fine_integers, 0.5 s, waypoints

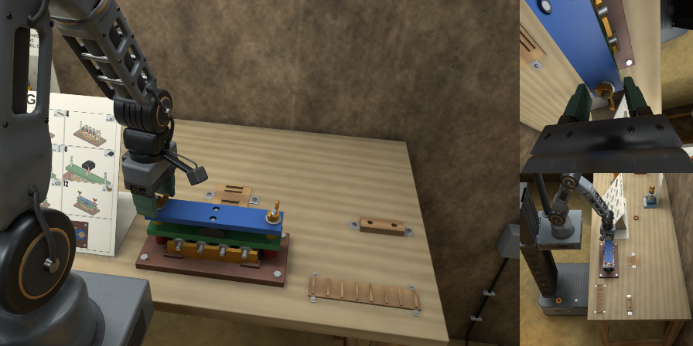R 366 -54 975, 0 0 -100, -98 21 0, 54. Base. Camera -247 -308 1522, 80 8 -60, 13 -99 3
36601,-5426,97460,19705,-24425,-26,5359,0,0,0

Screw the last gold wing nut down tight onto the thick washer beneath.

36604,-5430,97477,20155,-24054,-23,1358,-8,0,-1
